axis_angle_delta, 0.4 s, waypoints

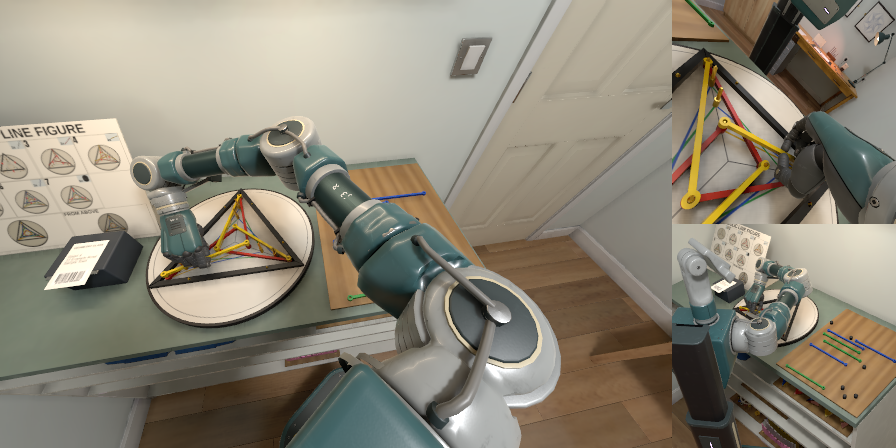R 526 -27 31, -9 4 -100, -92 38 10, 0, tips 18 37 106, 19 53 108, 7 44 65, -10 41 59, -20 38 54. Base. Head -45 51. Camera 108 -56 519, 44 -44 -78, -71 -71 0

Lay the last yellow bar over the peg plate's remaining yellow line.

position: 0.0 -0.1 -0.9; thumb: 0.2 1.7 -1.1; index: 0.3 -1.7 -1.2; middle: 0.0 0.0 0.0; ring: 0.0 -0.1 0.0; little: 0.1 -0.1 0.1
base: 0.0 0.0 0.0
head: 0.1 0.0
